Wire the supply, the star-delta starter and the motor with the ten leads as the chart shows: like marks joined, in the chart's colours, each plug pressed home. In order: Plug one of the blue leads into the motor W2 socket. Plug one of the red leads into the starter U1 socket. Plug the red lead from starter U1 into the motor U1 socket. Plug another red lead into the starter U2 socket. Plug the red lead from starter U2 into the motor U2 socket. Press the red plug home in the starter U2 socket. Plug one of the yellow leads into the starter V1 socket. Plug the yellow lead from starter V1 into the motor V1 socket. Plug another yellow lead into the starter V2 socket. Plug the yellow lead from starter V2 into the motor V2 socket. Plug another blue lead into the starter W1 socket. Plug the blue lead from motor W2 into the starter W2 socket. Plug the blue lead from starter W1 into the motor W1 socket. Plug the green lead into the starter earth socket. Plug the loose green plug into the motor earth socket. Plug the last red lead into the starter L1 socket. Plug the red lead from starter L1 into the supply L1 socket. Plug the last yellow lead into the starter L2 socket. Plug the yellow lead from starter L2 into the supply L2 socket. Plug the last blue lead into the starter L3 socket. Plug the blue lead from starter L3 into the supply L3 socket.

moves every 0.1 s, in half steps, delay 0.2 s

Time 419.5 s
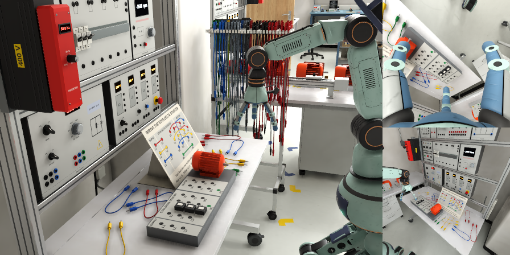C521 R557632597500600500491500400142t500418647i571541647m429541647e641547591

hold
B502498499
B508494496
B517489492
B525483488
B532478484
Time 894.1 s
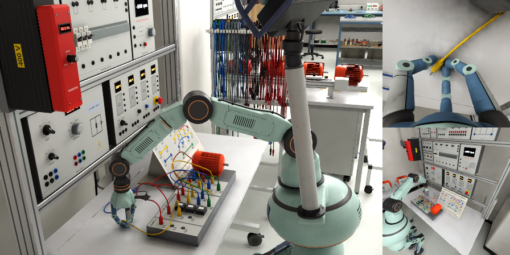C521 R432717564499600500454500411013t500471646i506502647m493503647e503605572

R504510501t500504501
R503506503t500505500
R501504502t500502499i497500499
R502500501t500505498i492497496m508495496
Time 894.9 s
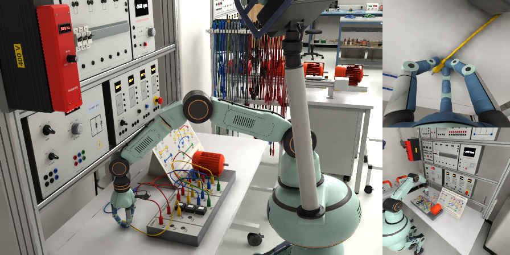C521 R432717564500600500454500411007t500478646i506501647m494503648e503605572

R500468500t500510496
R500472500
R500482500
hold
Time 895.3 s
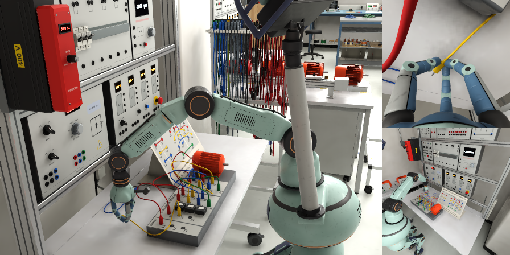C521 R432710564499600500454500411006t500479646i506501647m495502647e505600573

R500500500
hold
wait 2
R497476497502494501500t500515493i478490484m521488484
R494450492506484500500t500517492i476488482m524487482
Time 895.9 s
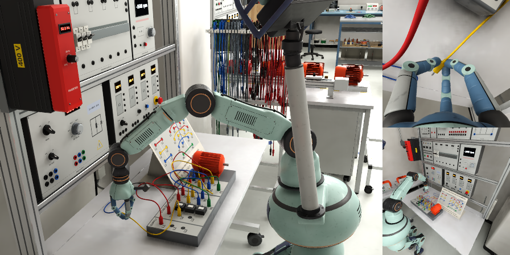C521 R432708564500600500454500411006t500479646i506501647m495502647e505600573

R491428474516464501500m524487481
R492420456527446502500t500517492i476488482
R514424439530438496500
R538434434532438491500
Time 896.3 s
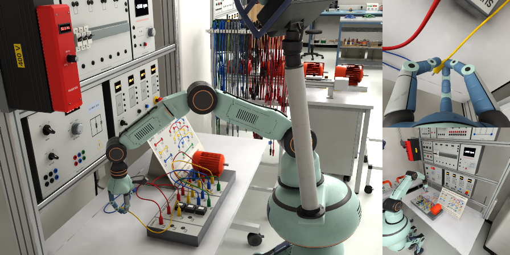C521 R430697560498600508472507404005t500480646i505501647m495502647e508594567

R553428449537440488500
R558416467541440489500
R558410486545442490500
R559408497547446489500
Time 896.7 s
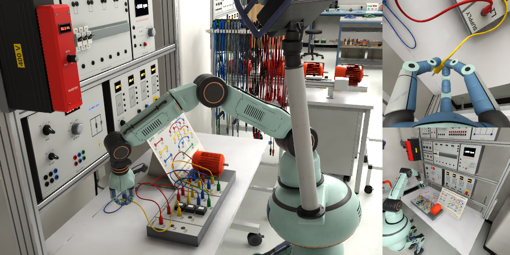C521 R437683550495596529513529405005t500480646i505501647m495502647e514586559

R561412499550448488500
R566424501552448488500
R571446498550450486500
R578470492551450482500
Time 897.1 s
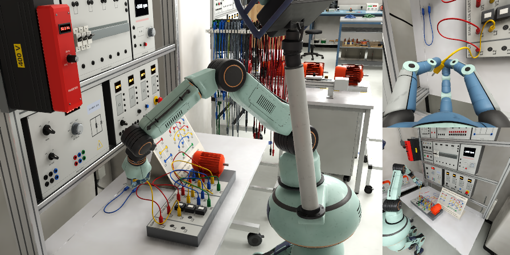C521 R450662549483582555552555435005t500480646i505501647m495502647e528572554

R573500486552452480500
R566522482552454478500
R560536482551456476500t500514494i479490485m521488485
R555544483551454476500t500512495i482492488m518490488
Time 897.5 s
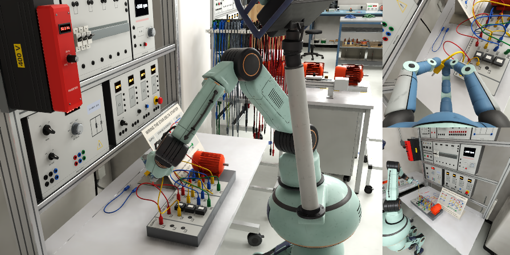C521 R466655549465559572575564484005t500480646i505500647m495502647e538565550

R550548486551454477500
R548552487551454477500t500512495
R543554490551456477500
R538560492551456477500
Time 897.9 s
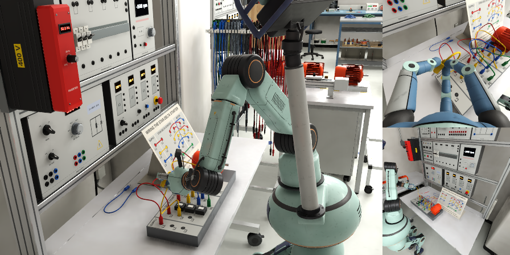C521 R479664545443534575580543541005t500479646i505501647m495503647e538571537

R530570496549454477500
R520578502549456477500
R498586514541462481500t500513494i481491487m519489486
R479588523532470484500t500515493i479490485m521488484
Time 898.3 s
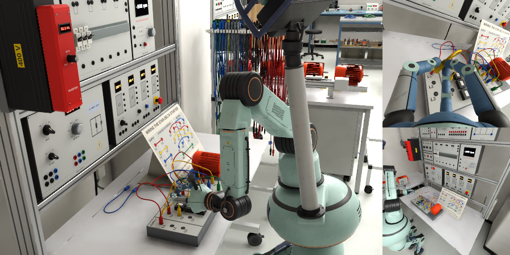C521 R485676543426520564566512574005t500479646i505501647m495503647e535580527

R472568525517484491500t500516492i477489483m523487482
R473540519t500517492i476488482m524486481
R485518510
R494506505500500500500
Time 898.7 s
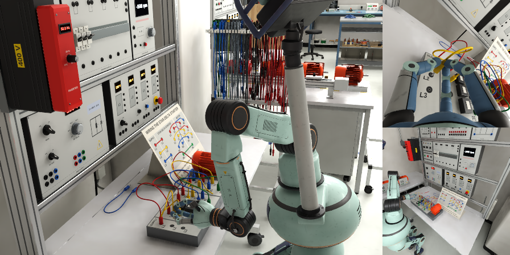C521 R482693546415514551549486586005t500480646i505501647m495503647e524599523

Rt500514494i479490485m521488484
Rt500512495i482492488m518490487
hold
Rt500512495
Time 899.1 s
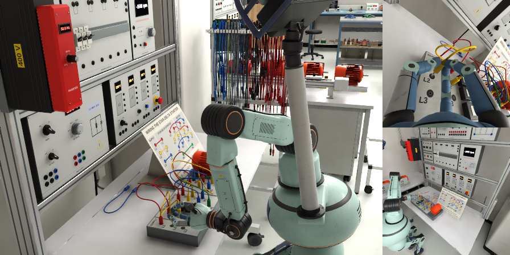C521 R480695548415514550549485586005t500480646i505500647m495502647e521601524

R500502500
R497506503
R495512509
R495512509
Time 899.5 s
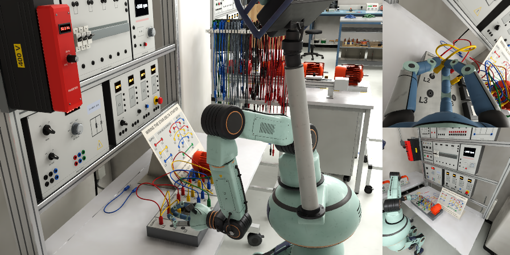C521 R480696548415514550549485586005t500479646i505501647m495502647e521601524

R496508507
R499506504
R499504502
R499504502
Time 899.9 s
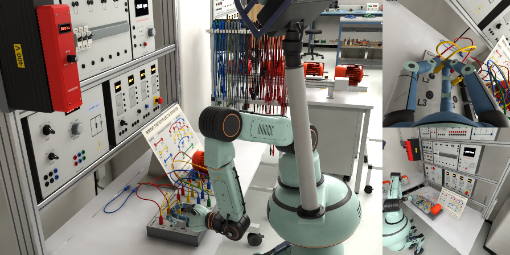C521 R479698549415514550549485586005t500479646i505501647m495502647e519604525

R500504500
hold
hold
hold
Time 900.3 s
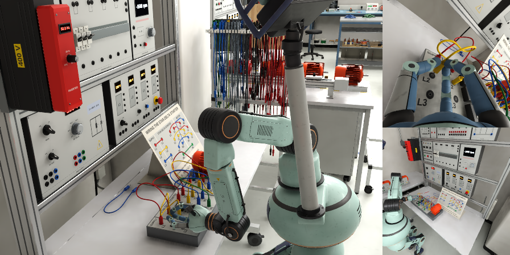C521 R479699549415514550549485586005t500479646i505501647m495502647e519605524

R500502500
R500506500
R502506499
R505504497
R505504497499500496500t500514494i480491486m520489485
R505506497496500493500t500516493i478490484m522488483
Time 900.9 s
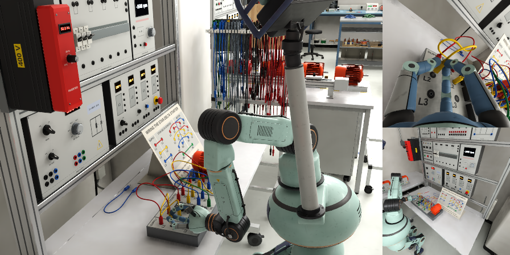C521 R479699549415514550549486586005t500479646i505501647m495503647e519605524

R507504498t500517492i476488482m524486481
R507504498
R502502499496500493500
R498502499493500488500
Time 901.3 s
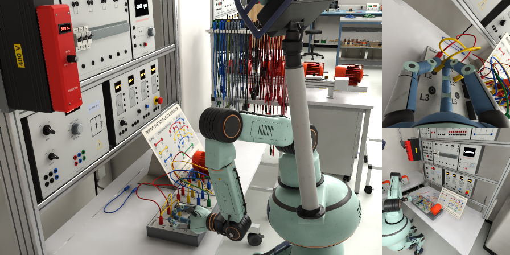C521 R480700549415517550548486586005t500480646i505501647m495502647e520604523

R499502502495498490500
hold
hold
hold
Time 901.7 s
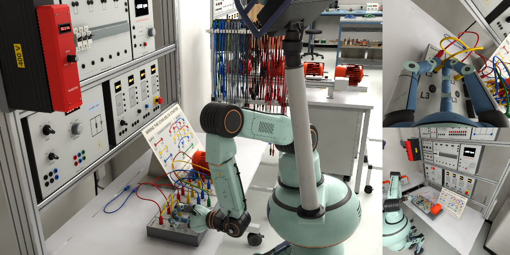C521 R480700549416524549547486587005t500480646i505500647m495502647e521600525

R500504500t500521489i472487477m528485477
R500506500499500498500t500528483i465482465m535480465
R500508500494500492500t500529482i464482463m536480463
R500510500492500485500
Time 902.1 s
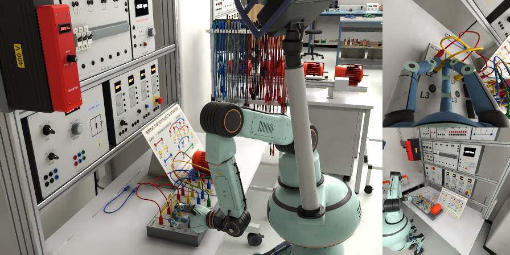C521 R480701549416524549547486587005t500480646i505500647m495502647e520600525

R500514500493500488500i463482463
R500516500
hold
Ri463481463
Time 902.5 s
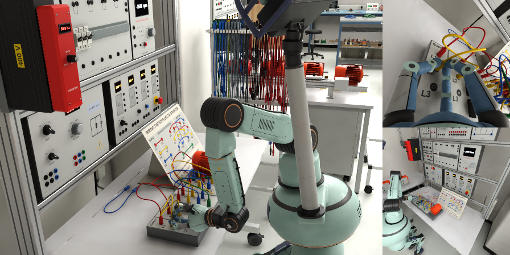C521 R480703549418532548546487588004t500481645i505501646m496503647e521597528

R500510500
hold
R500508500
R500504500
R500502500
R500502500
hold
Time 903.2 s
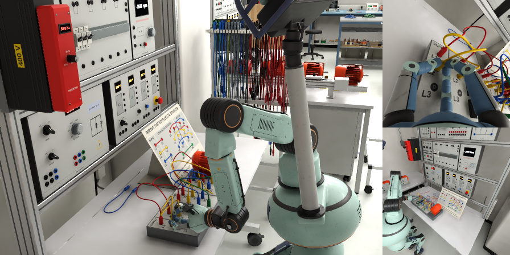C521 R480703549418532548546487588004t500481645i505501647m496503647e521597528

hold
Rt500493499i495500497m504497495
Rt500485499i502503500m495502500
R501502498t500487498m496502500
Rt500484499
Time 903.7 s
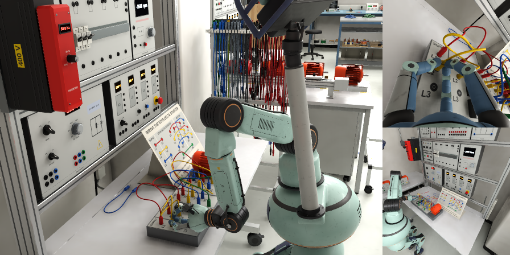C521 R480703549418532548546486588007t500478644i506501647m495503647e521597528

Rt500495502
Rt500501503i499501500
hold
Rt500504501i498501500
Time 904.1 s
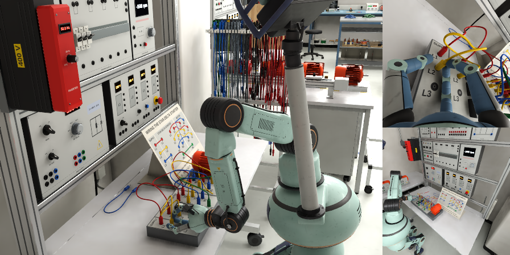C521 R480703549418532548546486588020t500464645i507504647m492505647e521597528

Ri499500500
Ri500499500
Rt500499501
hold
R502498501t500499500
R509492498i500499499
R517484492
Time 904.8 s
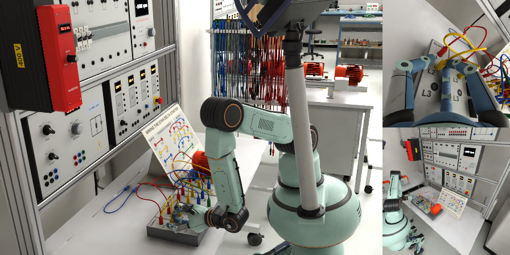C521 R480703549418532548546486588018t500467647i507504647m492505647e521597528

R523470486t500499500
R527458485i500501500
R522450488498502501500
R516444496493508504500
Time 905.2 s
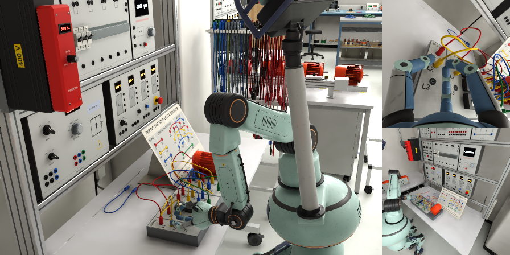C521 R484698547418532547545486588018t500466646i507503646m492505647e524593527

R514430508477522514500
R515416521462538524500
R512418531456546529500
R506426535456548529500
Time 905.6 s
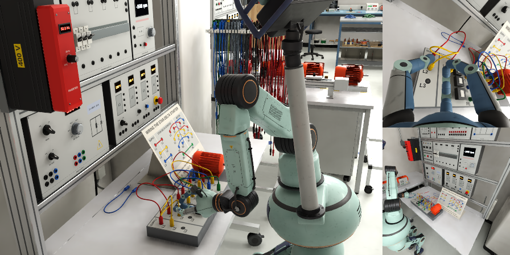C521 R488681548423534554559506580019t500466646i507504646m492505647e535576533

R496436541458550529500
R488446547460550530500
R481454551462552530500
R476462551464554529500
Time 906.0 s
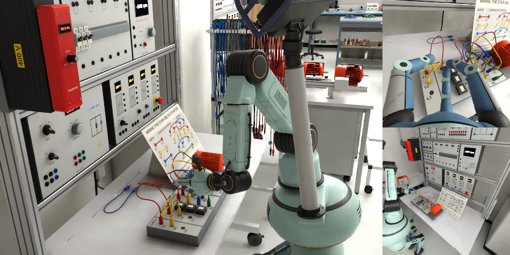C521 R489668556436538566576539551019t500466646i507504646m492505647e541565543

R474470551464554529500
R473474550466554530500
R469476554468556530500
R468478553470554531500
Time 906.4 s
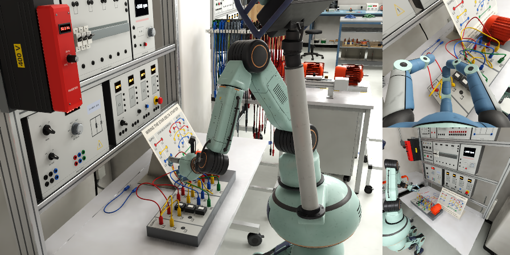C521 R484660569459549577574567497019t500466646i507504646m492505647e544559557

R467480555472554531500
R464482556472556531500
R462486558473558534500
R462492558475556534500
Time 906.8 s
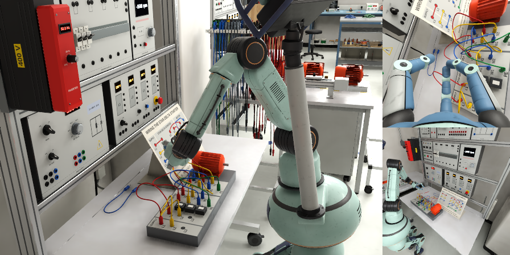C521 R478657580477558578551575459019t500466646i507504646m492505647e543558563

R460500559476556532500
R457506560476558532500
R455516560478558531500
R454524557478560531500
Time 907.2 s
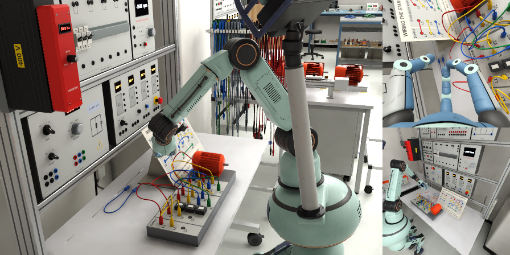C521 R469656592495570571508571430019t500466646i507504646m492505647e539560569

R453536553478558531500
R451546552478560531500
R452554548479560527500
R451560546479560527500
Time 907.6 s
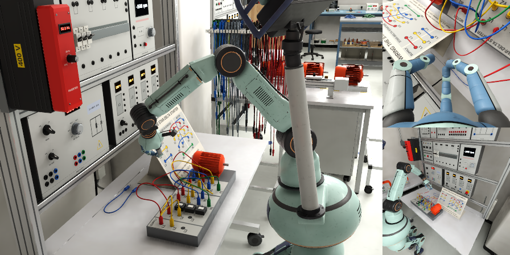C521 R459663604507582557459555427019t500466646i507504646m492505647e530566576

R451564546481562530500
R453564545481562530500
R451566544481562528500
R451566544481560528500
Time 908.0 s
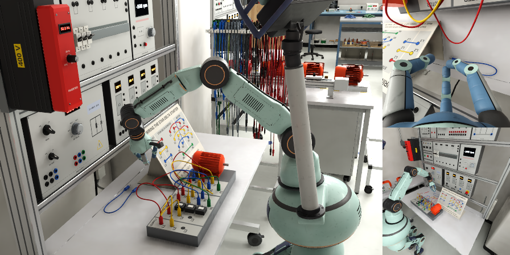C521 R447678615512592536416529455019t500466646i507504646m492505647e517581586

R451568544480560525500
R453570546480562525500
R453572546480564525500
R456570541482560524500
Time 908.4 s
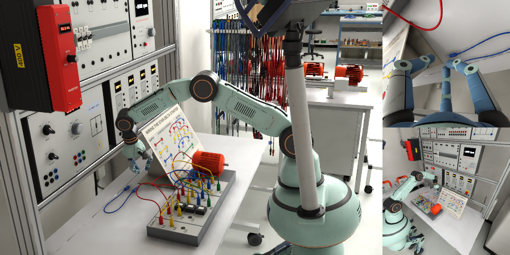C521 R437691622508598519401510491019t500466646i507504646m492505647e510593593

R469560528487544517500
R483542516491524510500
R494522507496510505500
hold
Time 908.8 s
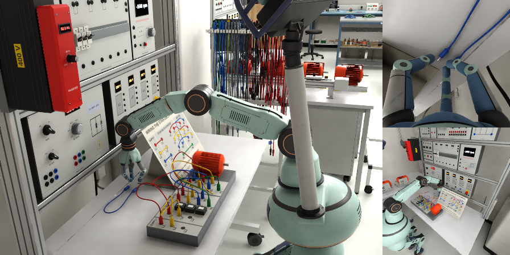C521 R428706630500600505405498531019t500466646i507504646m492505647e505610603

R501502498
hold
hold
hold
R494520492
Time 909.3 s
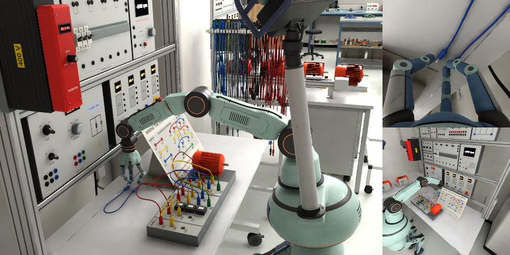C521 R428707630499600505405497532019t500466646i507504646m492505647e505610603

R490542485
R491546487
R497538497
R500530500
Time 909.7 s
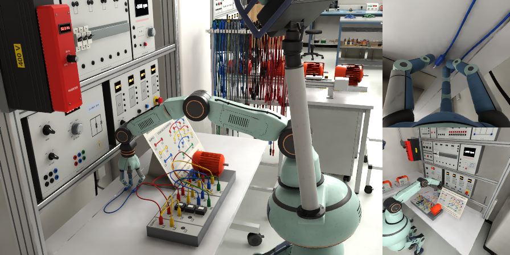C521 R427713628499600505405497531019t500466646i507504646m492505647e504614603

R500522500
R500512500
Rt500501501
Rt500501501
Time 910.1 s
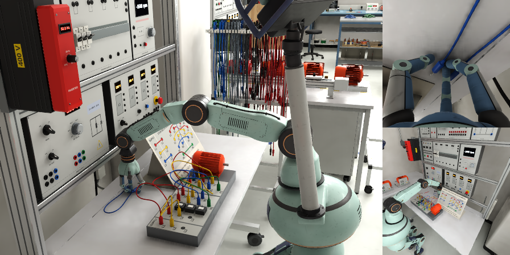C521 R427718628499600505405497531019t500466646i507504646m492505647e503618603

Ri500500501
Rt500504500i496498500m505497499
hold
Rt500505500i497498500m505497500
Rt500504500
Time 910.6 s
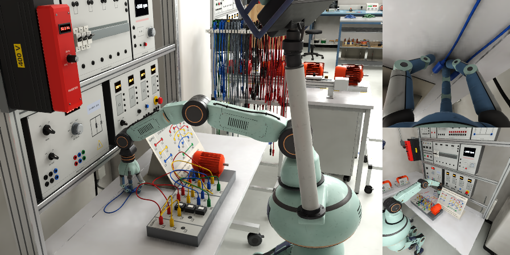C521 R427717628499600505405498531016t500467646i506504647m492504647e503619603

R500514500t500504500
Rt500504500
Rt500504500
R502510499t500504500
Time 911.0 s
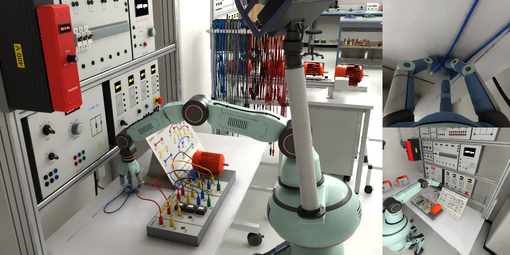C521 R426717628498600505405497532011t500472646i506501647m494502648e503618603

R502506501t500501500i496500499m505499498
R502504501t500504498i490496495m511495494
R500500500t500508497i485493491m515493491
R500492500t500510496i484493490m517492489
